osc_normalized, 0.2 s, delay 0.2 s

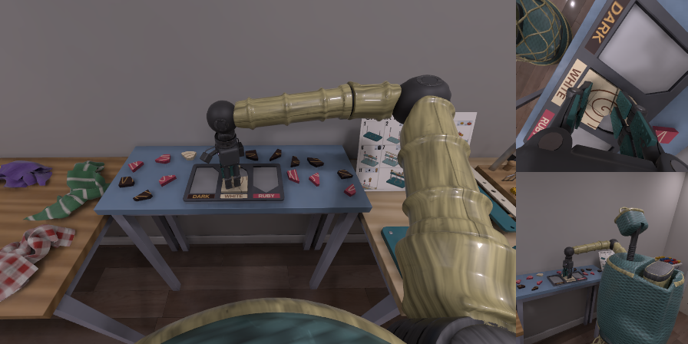R 651 -76 45, 0 0 -100, 100 7 0, 44. Head -16 44. Camera 129 -23 566, 69 -20 -69, -28 -96 0

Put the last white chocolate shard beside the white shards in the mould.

[0.053, 0.033, 0.056, 0.002, 0.001, -0.027, 0.01, 0.000, 0.000]
